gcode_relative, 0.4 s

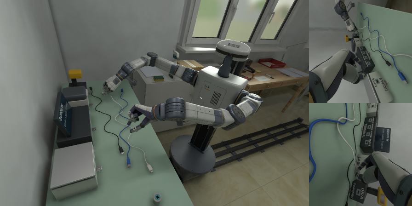R 610 -523 65, 41 -58 -71, 82 58 0, 4, tips 16 33 124, 16 59 126, 6 45 63, -10 43 56, -22 42 51. L 749 -90 170, 64 -30 -71, 42 91 -1, 17, tips 15 -25 124, 15 -69 125, 6 -44 74, -10 -40 66, -22 -39 59. Base. Camera 1059 264 638, -64 -51 -58, -68 73 11

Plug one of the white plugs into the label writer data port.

T1 G91 G1 X20.1 Y4.9 Z-1.4 A0.0 B-0.4 C16.0 S0.0
T1 M100 (thumb) -0.1 3.5 -1.3
T1 M100 (index) 1.0 -4.0 -1.9
T2 G91 G1 X0.0 Y0.0 Z0.0 A0.0 B0.0 C0.0 S16.6
